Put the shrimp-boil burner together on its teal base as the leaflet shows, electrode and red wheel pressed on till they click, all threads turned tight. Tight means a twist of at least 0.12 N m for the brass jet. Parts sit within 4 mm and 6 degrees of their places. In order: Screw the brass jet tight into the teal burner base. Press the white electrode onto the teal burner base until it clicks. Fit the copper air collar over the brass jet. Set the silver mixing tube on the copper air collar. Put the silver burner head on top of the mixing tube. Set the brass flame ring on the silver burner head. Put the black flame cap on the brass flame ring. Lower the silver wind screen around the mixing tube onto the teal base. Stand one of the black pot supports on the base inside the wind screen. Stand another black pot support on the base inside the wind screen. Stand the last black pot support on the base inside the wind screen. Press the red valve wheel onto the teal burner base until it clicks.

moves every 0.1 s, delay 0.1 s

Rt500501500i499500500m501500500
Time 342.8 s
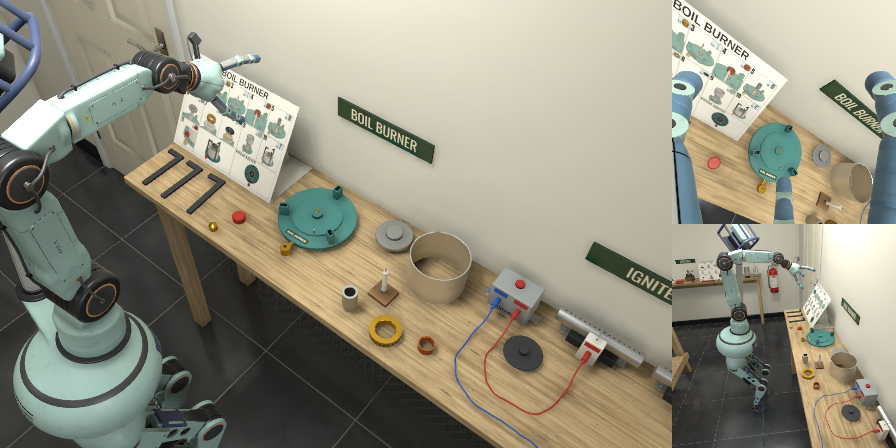C550 R443721542546562564584493446142t500418647i571541647m429541647e367679429

R498504499497497498500t500512500i490494500m510494500
R494512497493492495500
R491519495488487491500t500510499i491495499m509495499
R489523493485484488500t500507499i491495499m509495499
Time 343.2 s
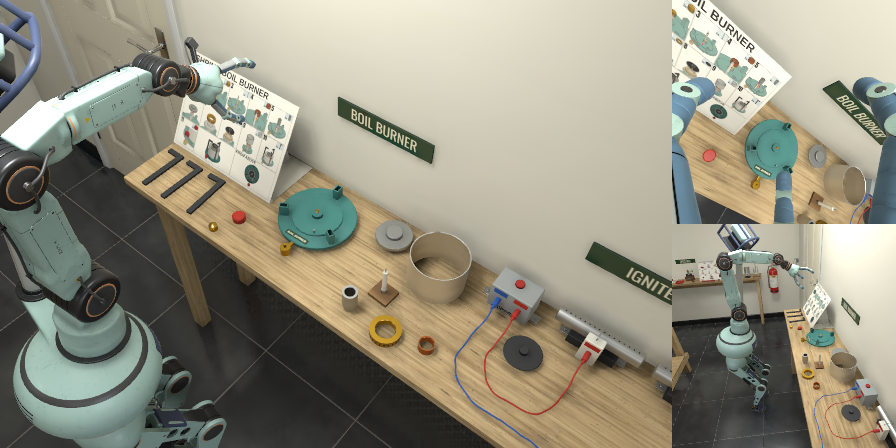C550 R441726541544565562588481457123t500430647i560535647m440535647e367679429

R489524493484482488500t500506500i490495500m510495500
R490524494483481488500t500505500i490494500m510494500
R491523495484480488500t500506500i489494500m511494500
R491523495484479488500t500507500i490494500m510494500
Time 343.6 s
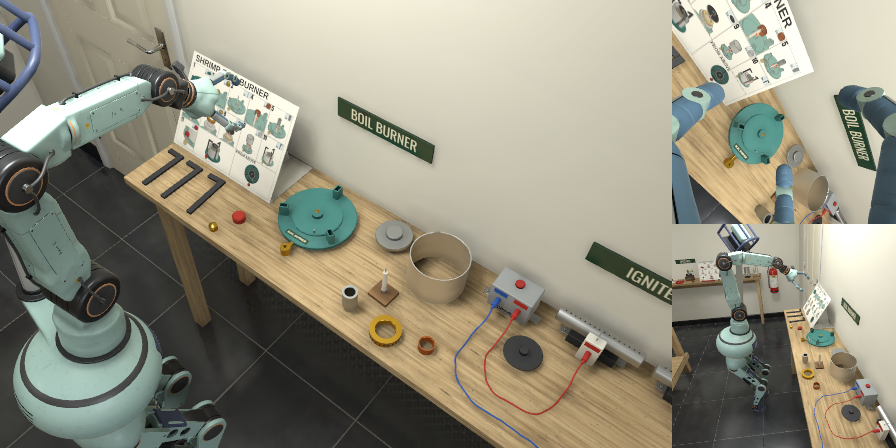C550 R437737538539571558590458490100t500438646i548528647m452528647e367679428

R491523495484479488500t500508500i490494500m510494500
R492521495485479488500t500509500i490494500m510494500
R493521496485479489500t500509500i490494500m510494500
R493520496486479489500t500509500i490494500m510494500
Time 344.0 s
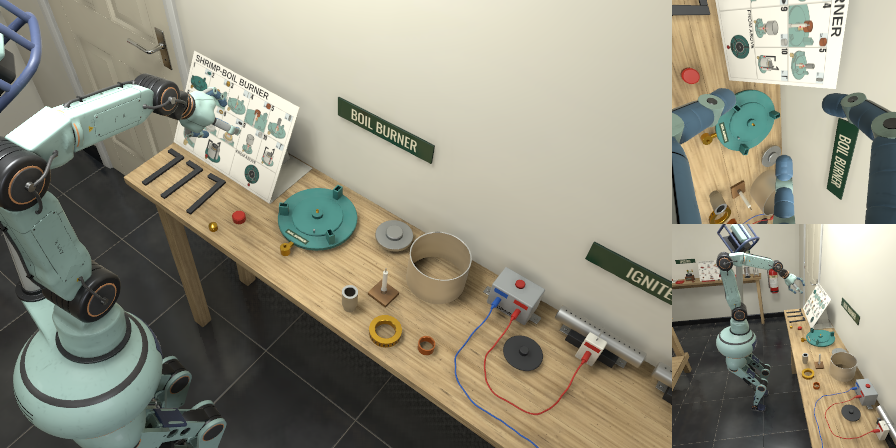C550 R433746536535577553578445530074t500449646i536521647m464521647e368679429

R493521496486478489500t500511500i490494500m510494500
R494521496486478490500t500512500i489494500m511494500
R494521496486477490500t500512500i496497500m504497500
R494520497486477491500t500512500i495497500m505497500
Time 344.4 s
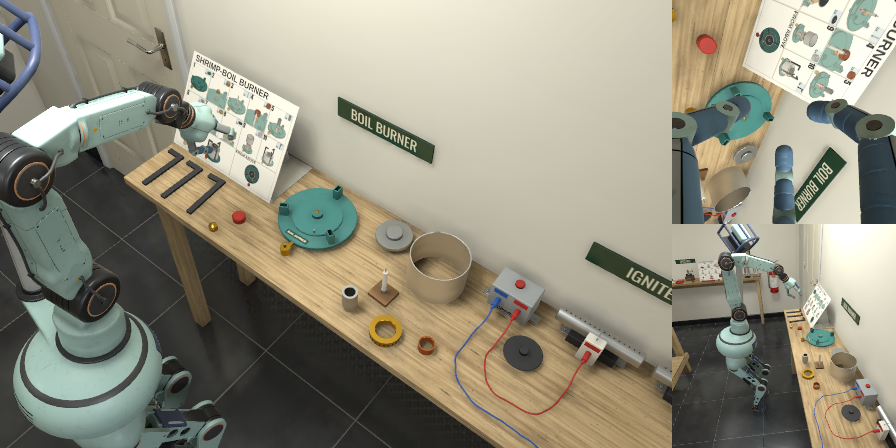C550 R430756534530583547552444564048t500463647i525515647m475515647e369679431

R494519497487477491500t500512500
R494519497487476491500t500505499i490494497m510494497
R494520497487476492500t500520491i472484484m528484484
R494521497488475493500t500509497i489494495m511494495
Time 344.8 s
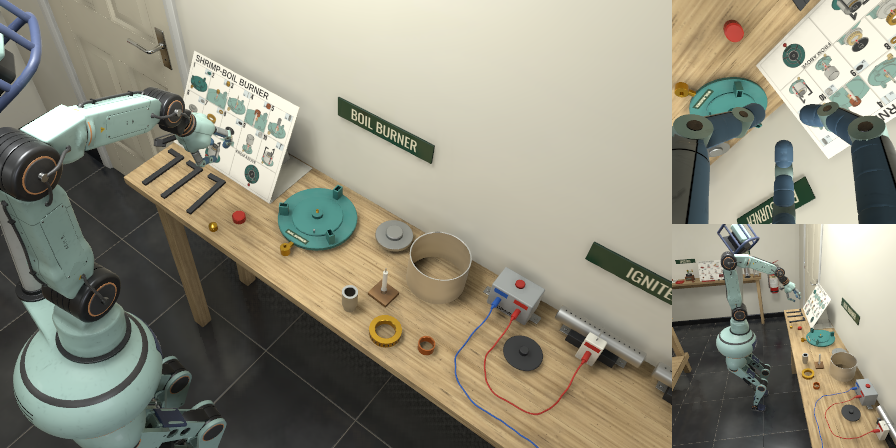C550 R427764532526588541518454587019t500477644i513507643m487507643e372679435

R495520497488475493500t500518493i484491490m516491490
R495519497488475493500t500491505i516510508m484510508
R494520497489475494500
R494521497489475494500
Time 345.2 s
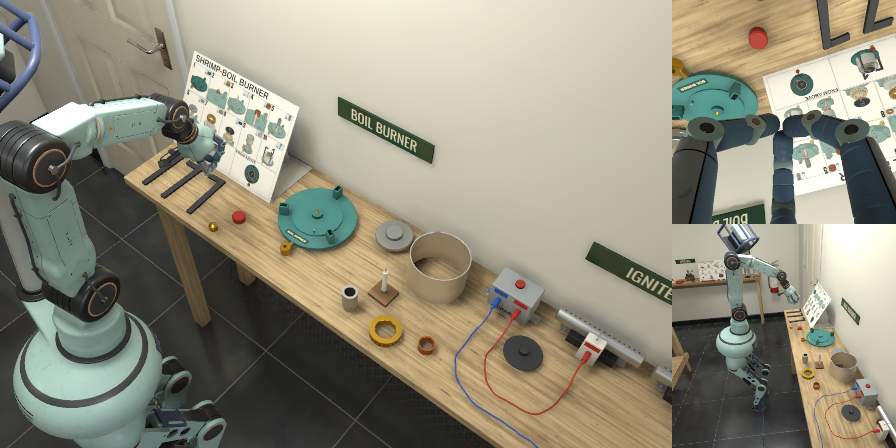C550 R424773530520592534479470593022t500479645i516509644m484509644e374679439

R495521497489475495500i506504502
R495522497489474495500
R495522497490473496500
R494522497490473497500
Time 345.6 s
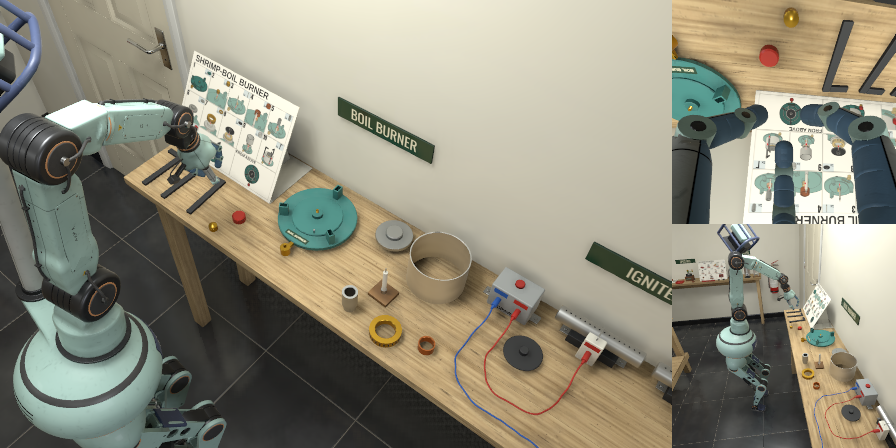C550 R422783529515595526442487581034t500475646i522513646m478513647e377680445

R495522498490474497500
R495523498490473498500
R495523497491473499500
R495524497491474499500
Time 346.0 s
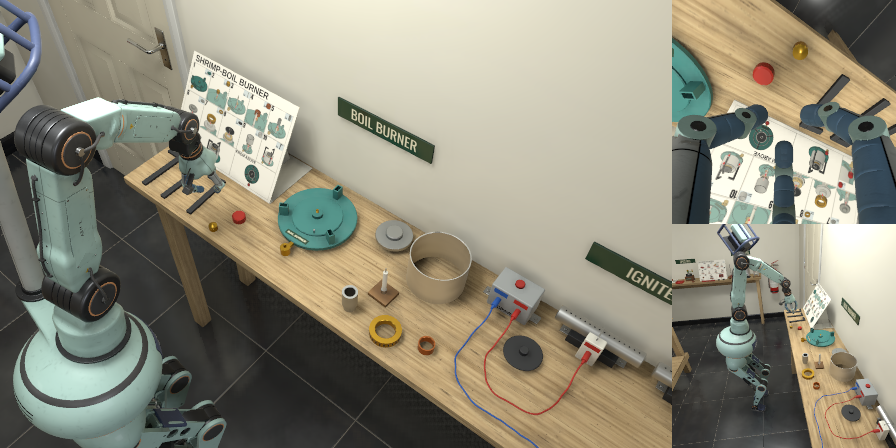C550 R419793528509598517415499552034t500475646i522513646m478513647e381682453

R495525497491473500500
R494526497491473501500
R494528497491474502500
R496528498492475502500
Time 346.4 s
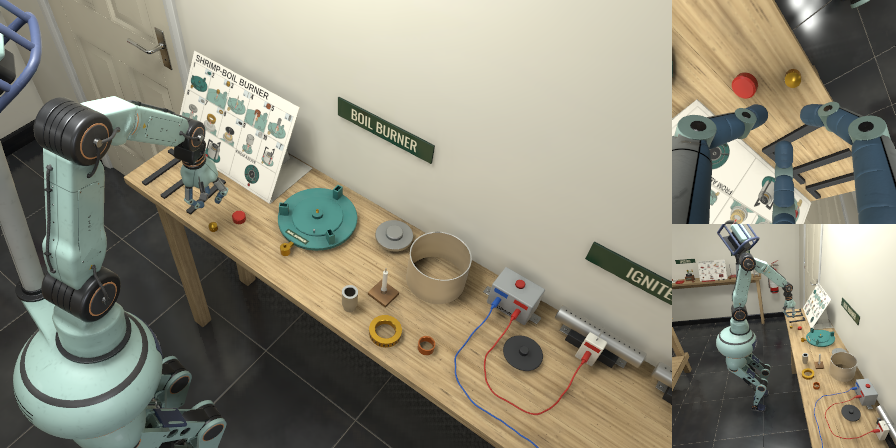C550 R417804526503600506401502515034t500475646i522513646m478513647e386685462

R497524499494482502500
R499517500497492502500
R499510500
hold
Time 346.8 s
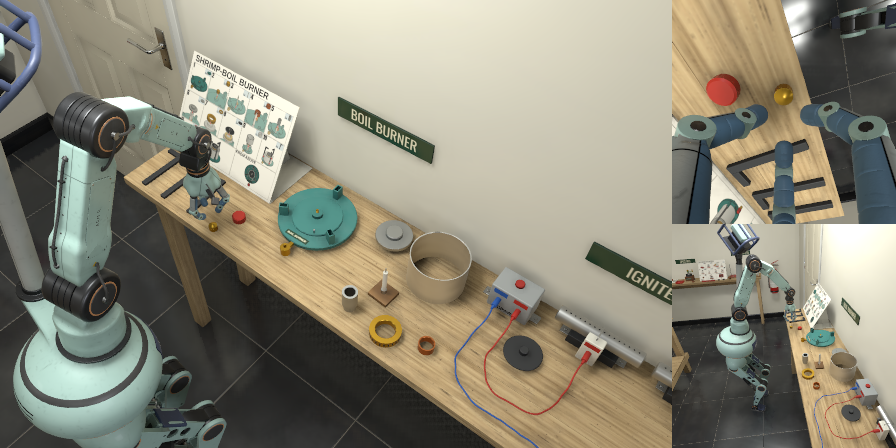C550 R416812525500600500400500498034t500475646i522513646m478513647e390688469

hold
R500500500
hold
R501504500
R501509499
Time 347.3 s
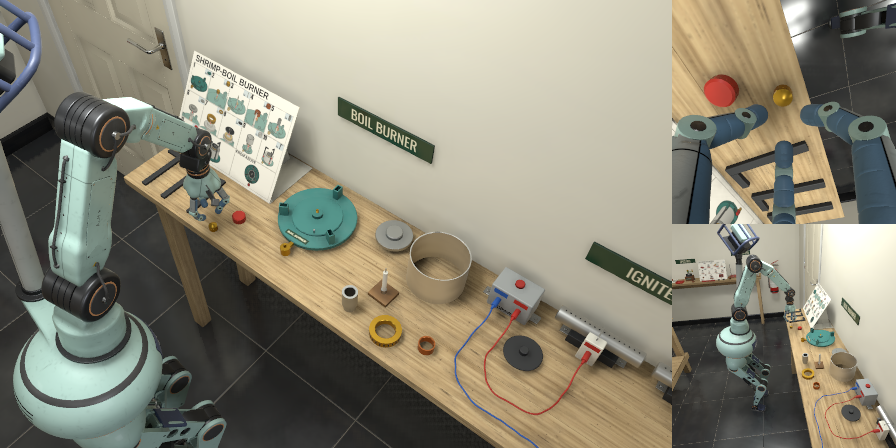C550 R416813525500600500400500498034t500475646i522513646m478513647e390688470

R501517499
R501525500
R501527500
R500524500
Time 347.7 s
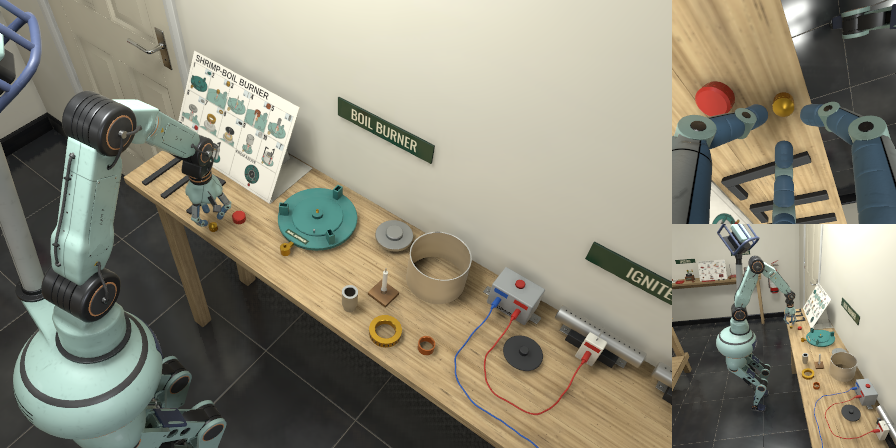C550 R416821525500600500400500498034t500475646i522513646m478513647e393692475

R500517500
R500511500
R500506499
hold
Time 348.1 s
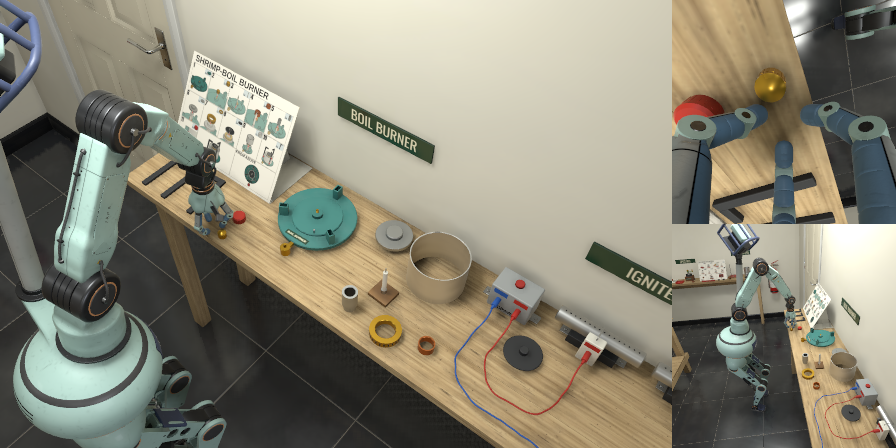C550 R416828525500600500400500498035t500475646i522513646m478513647e395694479

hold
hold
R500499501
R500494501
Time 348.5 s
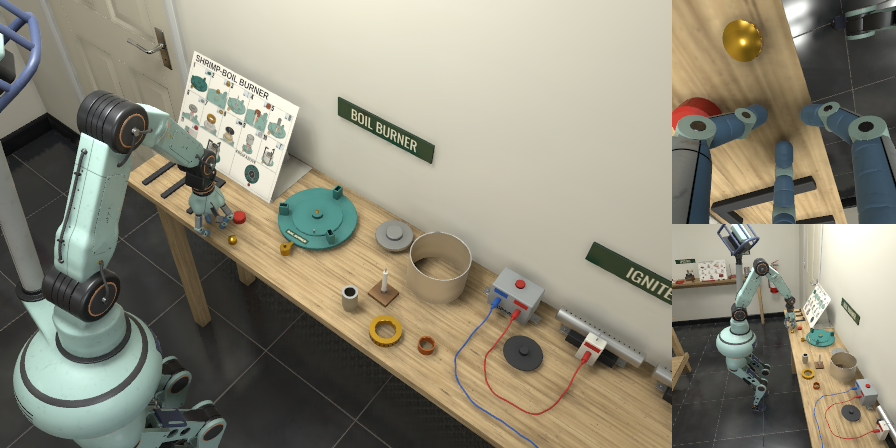C550 R416828525500600500400500498035t500475646i522513646m478513647e395694479

R500487500
R500477499
R500470499
R500471500
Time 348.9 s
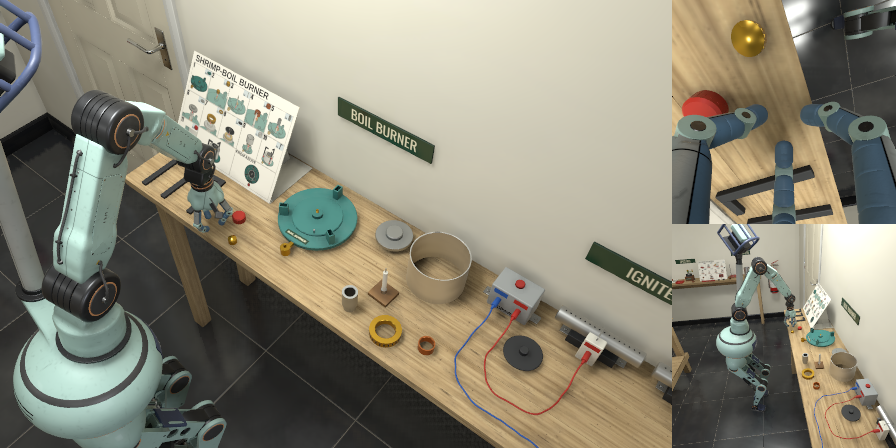C550 R416821525500600500400500498035t500475646i522513646m478513647e392690473

R500476500
R500483500
R500490500
R500495500
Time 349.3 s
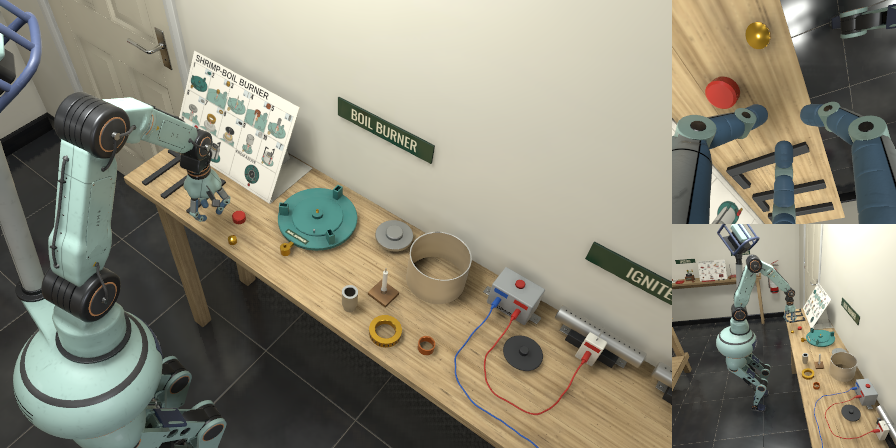C550 R416811525500600500400500498035t500475646i522513646m478513647e389688468

hold
hold
hold
R505503497500499500500
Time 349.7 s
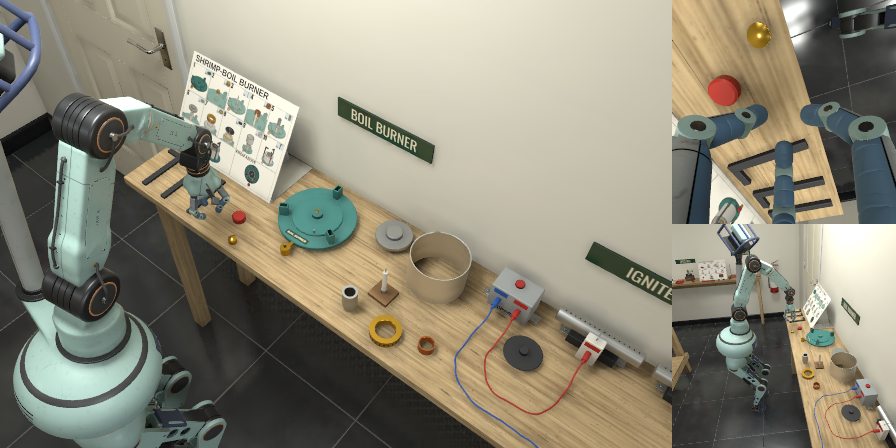C550 R416811525500600500400500498035t500475646i522513646m478513647e389687468

R511506492500497500500
R519510485500495500500
R524513480500492499500
R527519479500491499500
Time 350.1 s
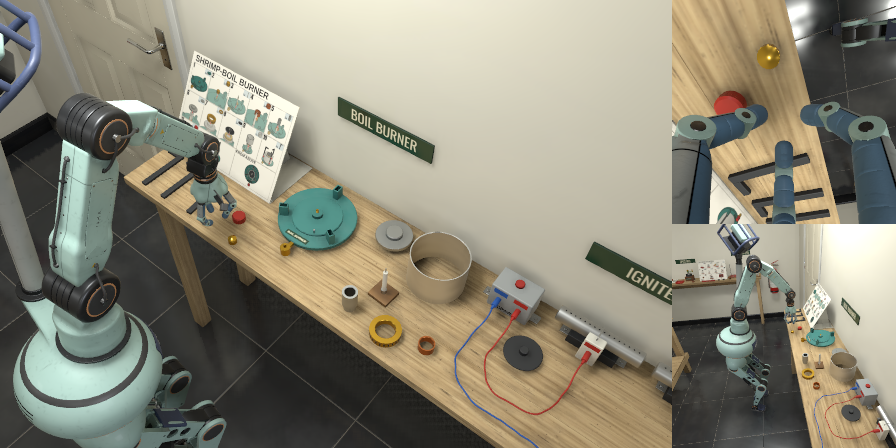C550 R424815519500600500400500490035t500475646i522513646m478513647e392688468

R525525481499491500500
R517527487499494500500
R508524494500497499500
R502518498
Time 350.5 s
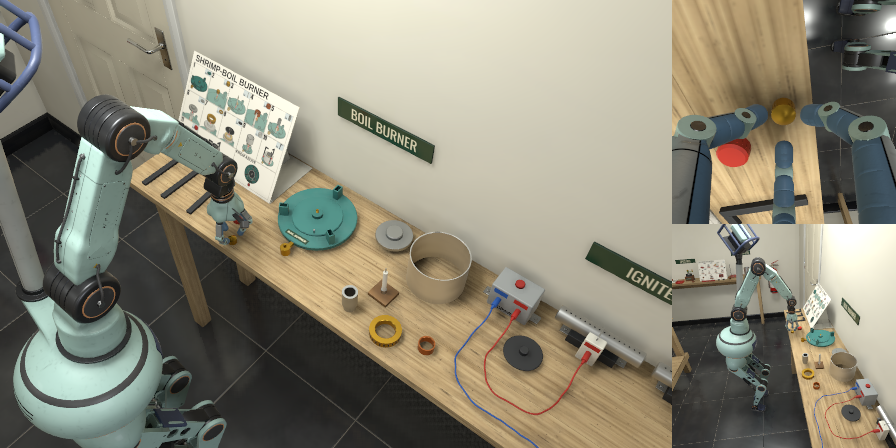C550 R431825513499600500402499481035t500475646i522513646m478513647e399693472

R500511499
R500505500
hold
hold
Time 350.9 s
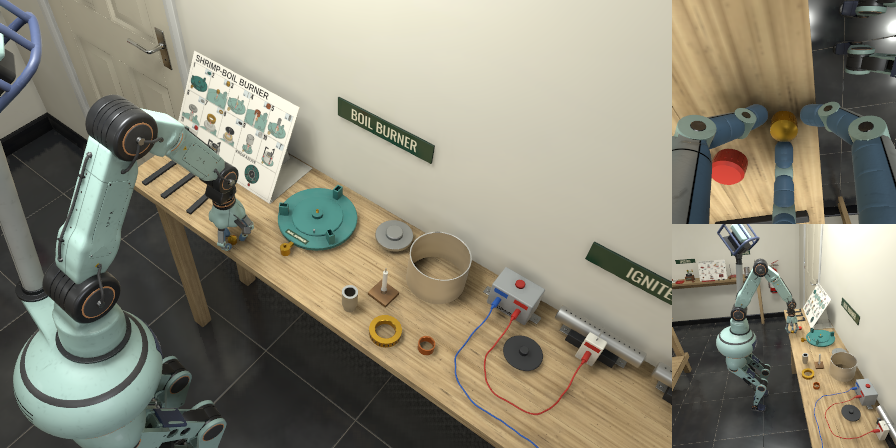C550 R431828513500600500402500481035t500475646i522513646m478513647e401694474

hold
Rt500505500i496498500m504498500
hold
Rt500505500i496498500m504497500
Rt500505500i496498500m504497500
Rt500504500i496498500m504497500
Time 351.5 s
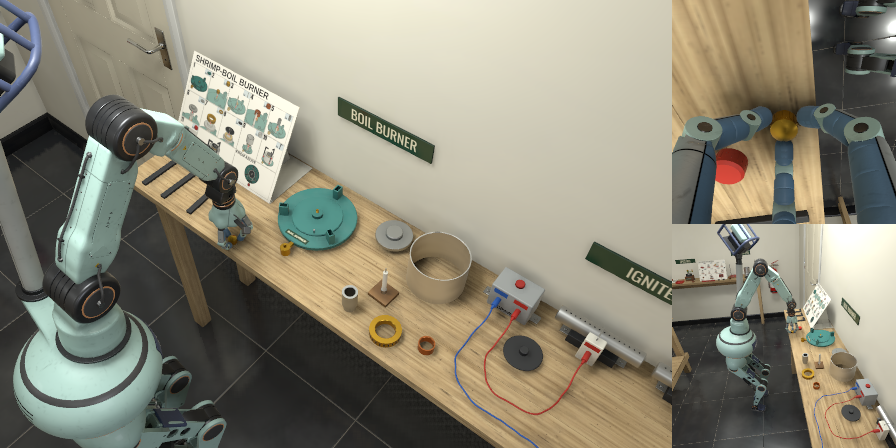C550 R431828513500600500402500481025t500480646i518511646m482510647e401694474

Rt500505500i496497500m502499500
Rt500501499i499499499m502499499
Rt500509495i489493494m513493493
Rt500516492i481489488m521488487
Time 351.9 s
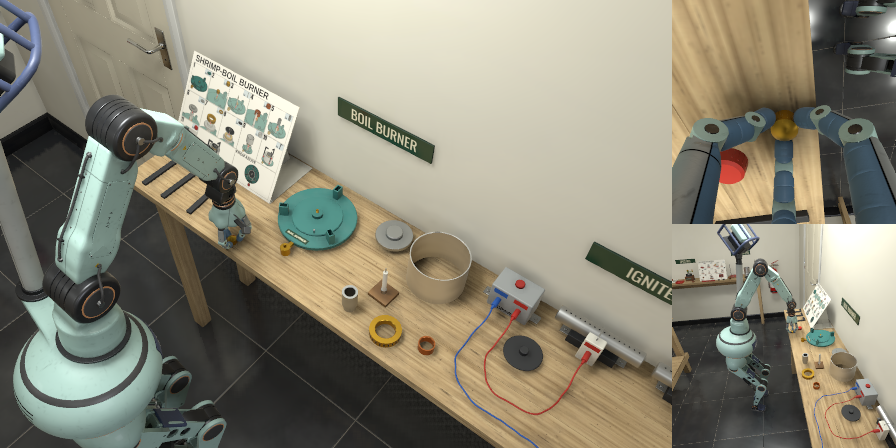C550 R431828513500600500402500481021t500482647i516509647m483510647e401694474

Rt500516492i480489488m521487487
Rm520488488
hold
Ri480490488
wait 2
R500491500
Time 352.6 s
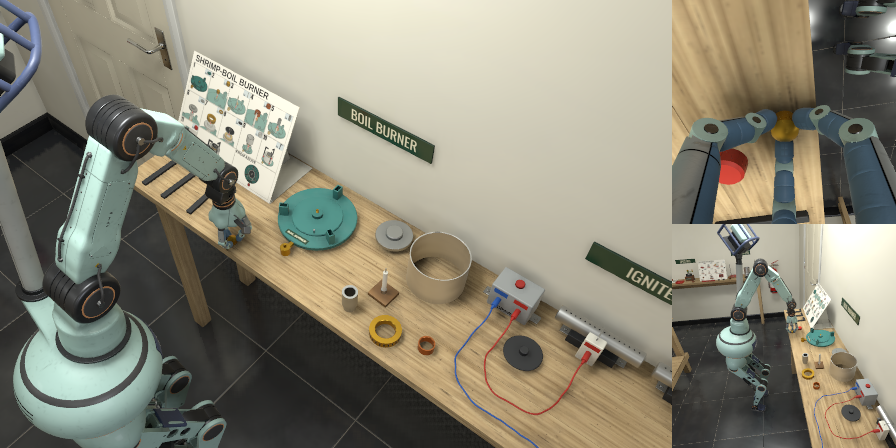C550 R431828513500600500402500481018t500484646i515509646m485509646e401694474

R503483501
R516478505500499500500
R531478509500497500500t500516492i478489487m521487487
R542482513500496500500t500518490i476488485m523485485
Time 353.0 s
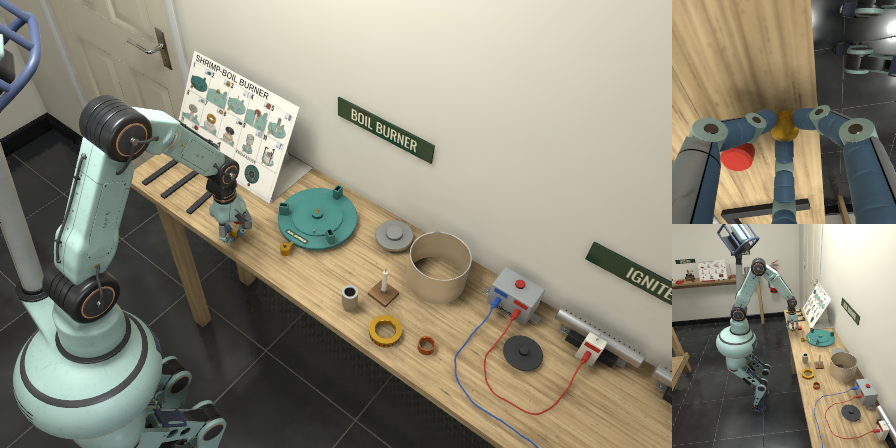C550 R436821515500600500402500480018t500484646i515509646m485509646e400692471

R548485515500496500500t500520488i473486482m526484482
R551487516499496500500t500521488i473486481m527483481
R551488516500495499500
R551488516500495499500m528484481
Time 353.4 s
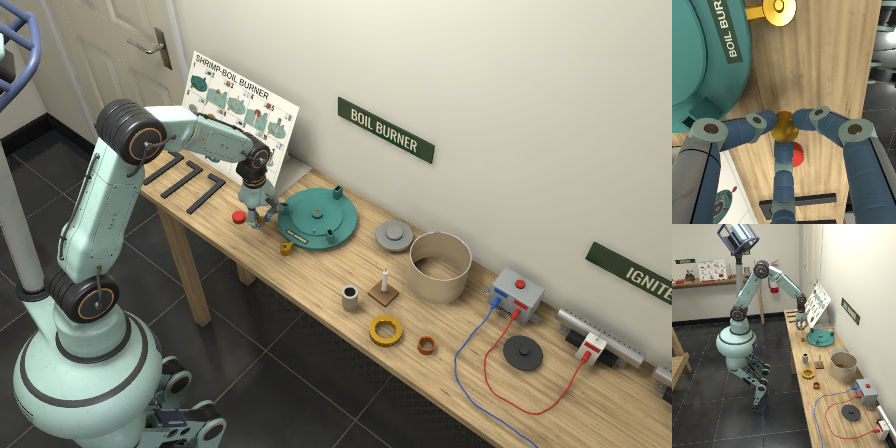C550 R457814521500600499404499473018t500485645i514509646m484509646e409698475

R551487516500495499500
R550488516500496499500
R549489516500496500500
R540497513500497500500
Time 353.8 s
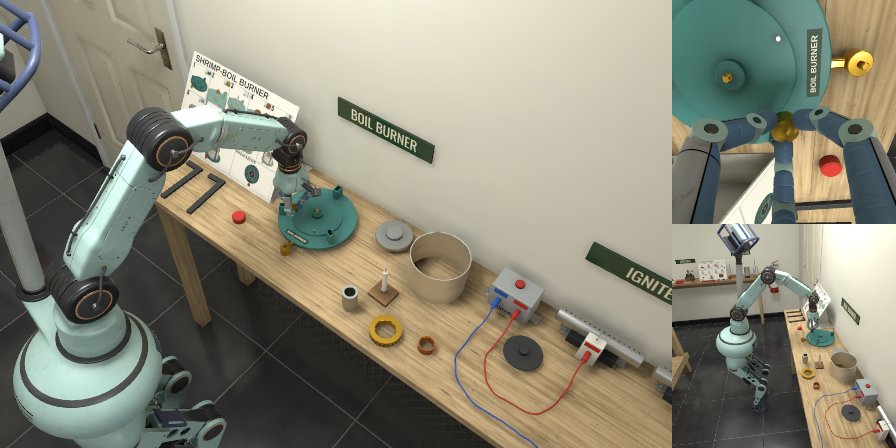C550 R479809528500600499406499467018t500485645i514509645m484509646e420710480

R529506509501498499500
R516510505
R505511502
hold
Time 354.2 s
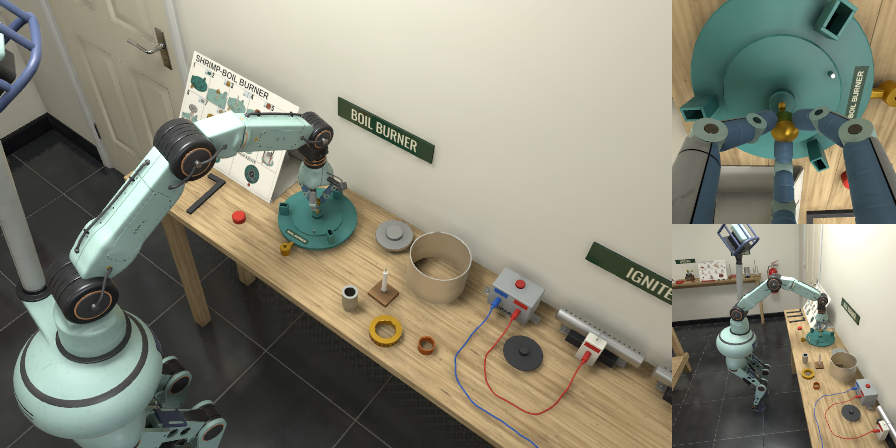C550 R490812532500600500407500464018t500485645i514509645m484509646e426717483

R500502500
hold
hold
hold
R500502500499500500500
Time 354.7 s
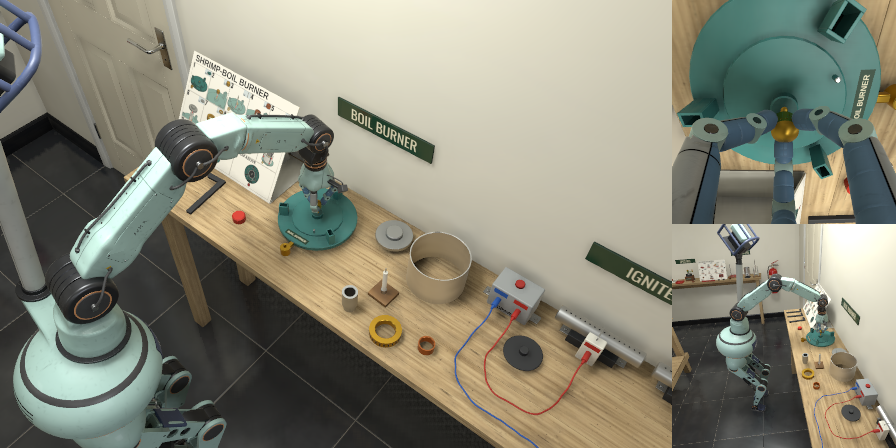C550 R490813532500600500407500464018t500485645i514509645m484509646e426717483

R500505500
R501506501499500500500
R501505501
R500505500
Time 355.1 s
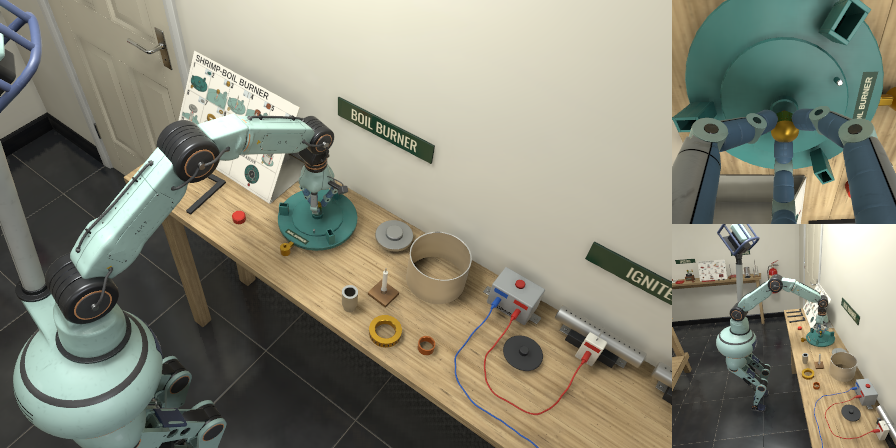C550 R490815532500600498407500464018t500485645i514509645m484509646e427718484

R500505500
R500505500
R500504500
R500504500i472487481
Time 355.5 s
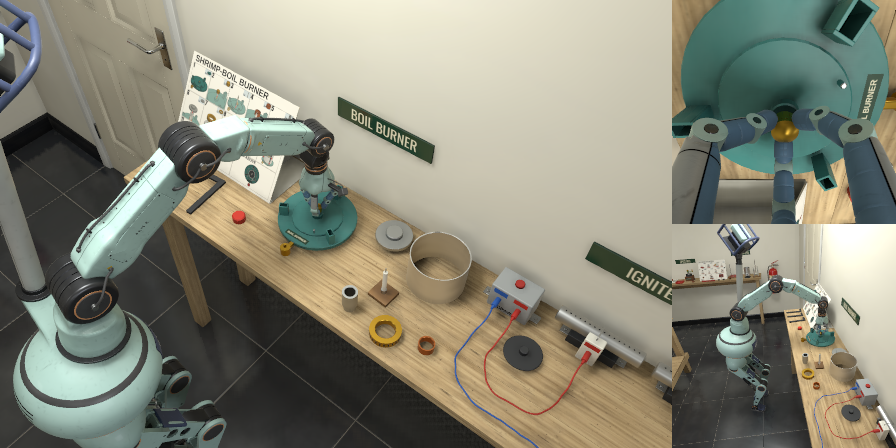C550 R490817532500600498407500464018t500485645i514509645m484509646e427719484

R500504500
hold
hold
R500501499500523500500t500521488i472485480m530484480
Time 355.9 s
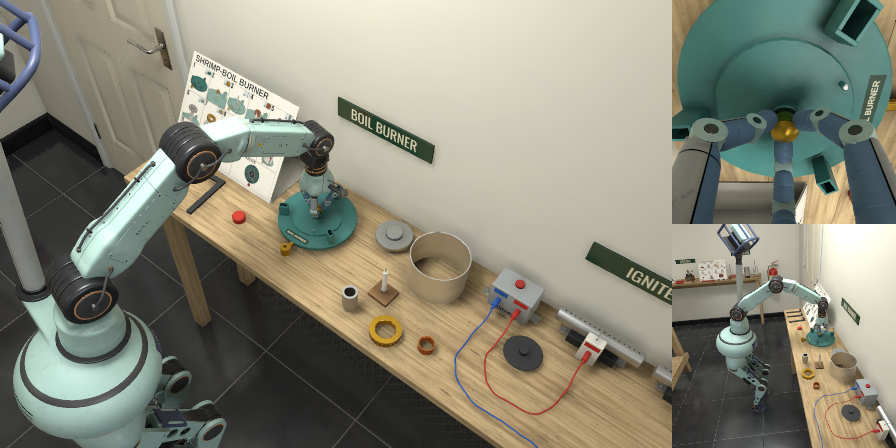C550 R490818532500600498407500464018t500485645i514510645m484509646e427720484

R500501499500546500500i471484479m530484479
R500501499500554500500t500522487m530483478
R500500499500554500500
R499500499500555499500
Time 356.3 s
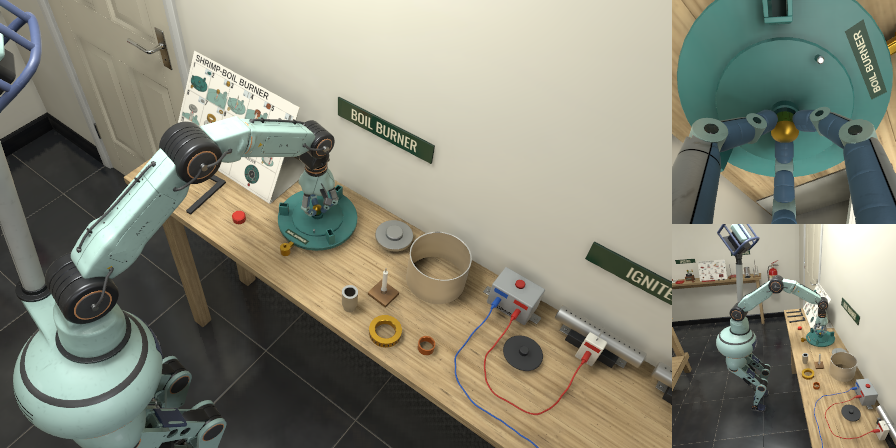C550 R490818532499600498407500537017t500485645i514510645m484509646e427720484

R499501499500555499500
R499501499500556499500
R499500499500555500500
R499500500500555500500
